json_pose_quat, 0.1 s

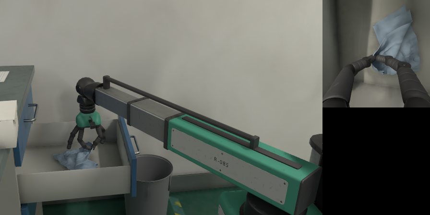R 496 -671 469, -2 -1 -100, 97 25 -2, 0, tips 18 -7 146, 18 7 143, -18 79 144, -18 -55 147. Camera 459 675 1180, -17 -91 -38, -99 16 4
{"arm": {"position": [0.496, -0.671, 0.469], "rotation": [0.006, -0.614, -0.789, 0.008], "gripper": 0.000, "thumb": [0.018, -0.007, 0.146], "index": [0.018, 0.007, 0.143], "middle": [-0.018, 0.079, 0.144], "ring": [-0.018, -0.055, 0.147]}}

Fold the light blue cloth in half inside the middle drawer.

{"arm": {"position": [0.503, -0.671, 0.469], "rotation": [0.002, -0.554, -0.832, 0.005], "thumb": [0.019, 0.005, 0.140], "index": [0.018, -0.002, 0.139]}}
